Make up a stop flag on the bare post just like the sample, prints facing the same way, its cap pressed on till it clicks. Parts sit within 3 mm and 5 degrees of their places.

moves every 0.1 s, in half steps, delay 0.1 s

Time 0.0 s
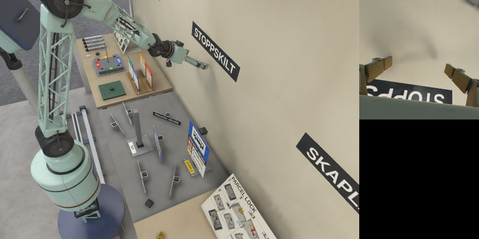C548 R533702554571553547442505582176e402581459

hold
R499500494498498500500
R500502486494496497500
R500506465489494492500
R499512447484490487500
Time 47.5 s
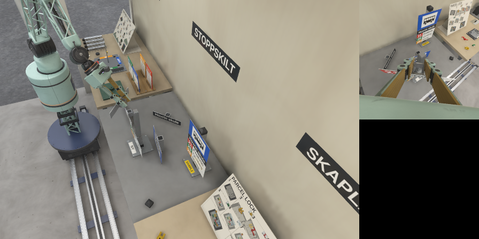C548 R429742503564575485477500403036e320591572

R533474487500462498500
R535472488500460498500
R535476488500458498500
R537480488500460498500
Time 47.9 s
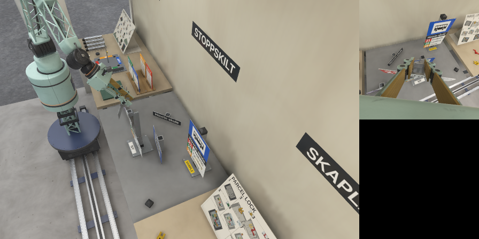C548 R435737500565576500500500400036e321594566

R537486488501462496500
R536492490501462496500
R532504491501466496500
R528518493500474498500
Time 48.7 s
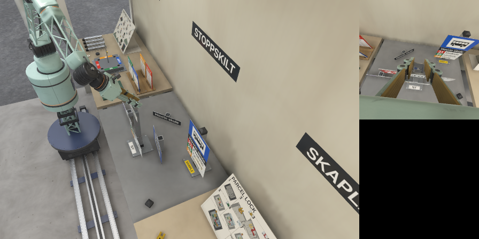C548 R446739497559576527542500409036e333609549

hold
R500498500500500502500
hold
hold
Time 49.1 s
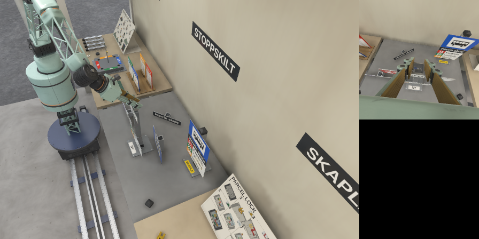C548 R446740497560575527542499409036e333609548

R500506500
R500512500
R500520500
R500524500
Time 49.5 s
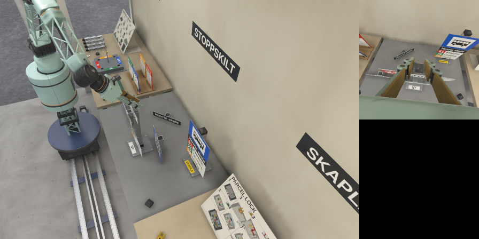C548 R447741497560576527542499409036e333610548

R500526500
R500528500
R498536500
R500548502
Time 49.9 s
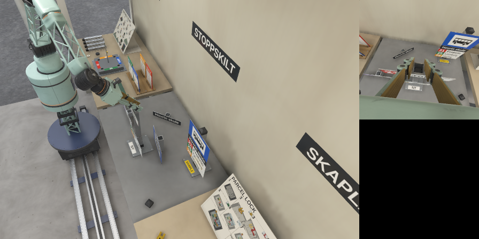C548 R447747497560575527542499409036e335613545

R500566502
R500582502
R498596502
R498600502
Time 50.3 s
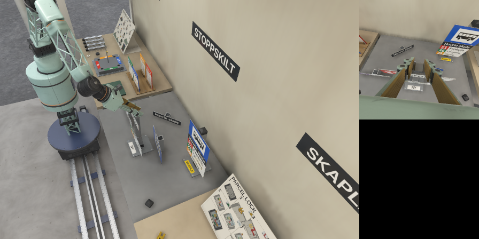C548 R447759497560575527542499409036e339617542

R498600502
R498602502
R500602502
R500598502
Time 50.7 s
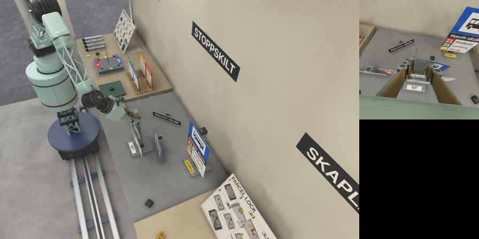C548 R447780497560575527542499409036e345628534

R498588502
R498574502
R500554502
R500536502
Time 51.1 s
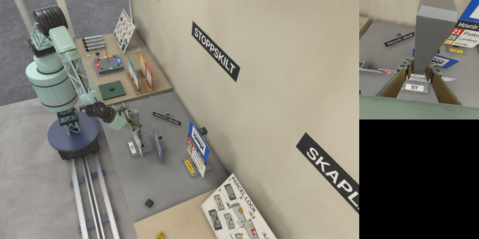C548 R447799497560575527542499409036e352641526

R498518502
hold
hold
hold
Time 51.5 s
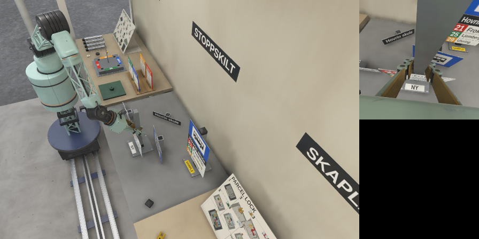C548 R447802497560575527542499409036e352642525

R500500500500500500500
hold
hold
hold
R500500500500500500540
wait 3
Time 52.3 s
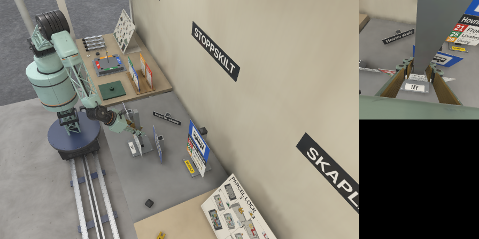C548 R447802497560575527542499409055e352642525

hold
hold
hold
R494494499
R485484495500500502500
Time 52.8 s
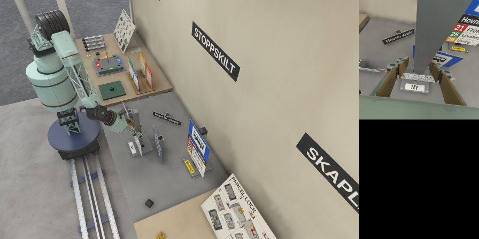C548 R447802497560575527542499409076e352642525

R470466489
R459454481
R442456474500504500500
R428468471502510500500
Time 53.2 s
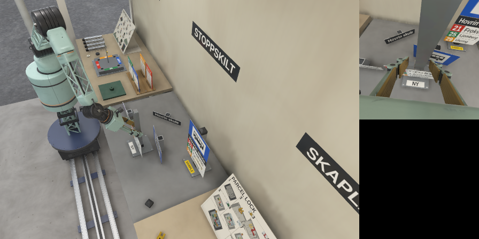C548 R440795494560576526542499409076e345635526

R424484483502518500500
R429496498500522502500
R447500523500522502500
R466496545502520502500
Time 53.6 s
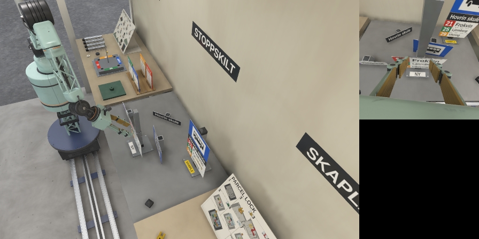C548 R426792491563575520531499405076e337629526

R490488571502520502500
R506482594500522502500
R522482605500522502500
R532490605502520502500
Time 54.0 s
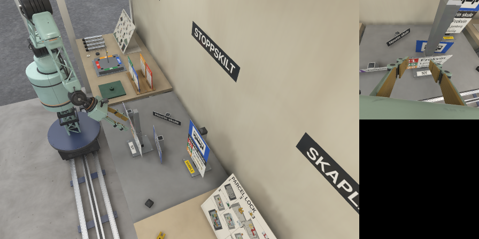C548 R423790504566575509515499401076e336620536

R545502603502518502500
R554508599502518502500
R559518593502520500500
R564526586502520500500
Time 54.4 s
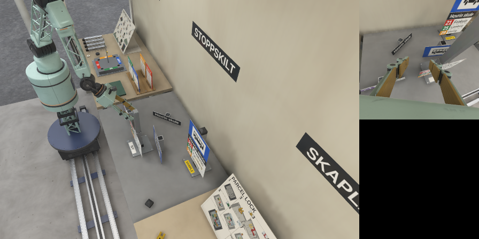C548 R433789528565576498498500400076e350615557

R567534581500520500500
R569538579500522500500
R570540575500522500500
R573544572500522500500
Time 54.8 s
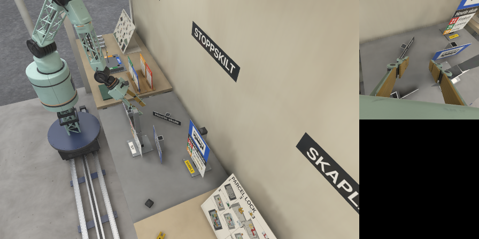C548 R445796543564576490485500401076e363618568

R573546572498520498500
R573548572498520498500
R574548566498520498500
R575552562500520500500
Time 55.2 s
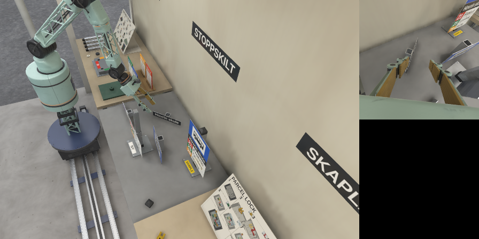C548 R462806559562576479468500405076e384629589

R569554547500516500500
R562552529498512498500
R545542512498506498500
R528528503500502498500
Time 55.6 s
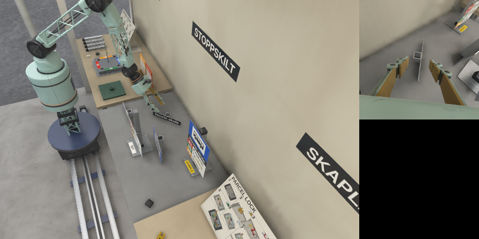C548 R474816568559576473459500409076e393638598

R511512494
R505504495
hold
hold
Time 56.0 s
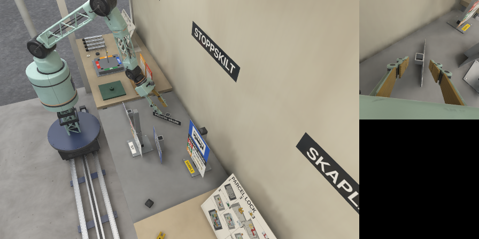C548 R478820568559576472458500409076e397643598

R505508497
R514516492
R527532486
R533542483
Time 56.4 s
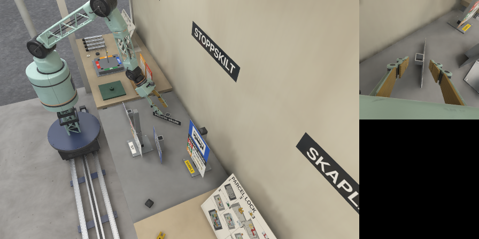C548 R479821567559576473458500409076e398644598

R536548482
R533542485
R524530490
R517520493
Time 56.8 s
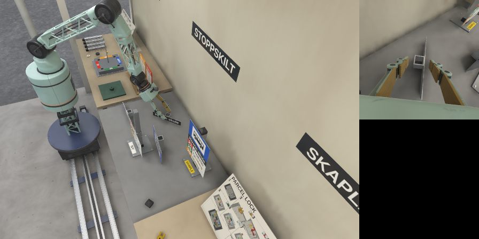C548 R486830564559576473458500409076e403653595

hold
hold
hold
R500500500500500500460
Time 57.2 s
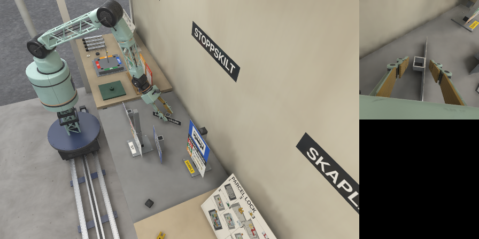C548 R488833563559576473458500409076e404656594

R502502500500500500460
R500500500500500500460
R500500500500500500460
R500498500500500500460
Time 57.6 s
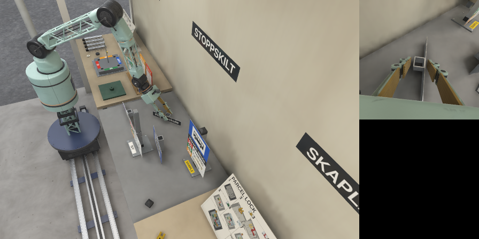C548 R489833563559576473458500409053e404657594

R500500500500500500461
hold
R500500500
hold
